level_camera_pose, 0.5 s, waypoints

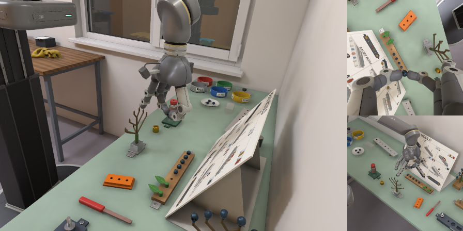R 15 305 590, 0 100 -2, -58 2 81, 9, tips 0 -18 158, 30 103 173, 0 14 160, -30 95 176. Camera 494, 4 46 89, 100 -9 0
R504576398500600498442502581009t500500500i500500500m500500500r500500500

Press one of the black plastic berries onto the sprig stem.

R487577419500600498438502579000t500503499i500505497m500494498
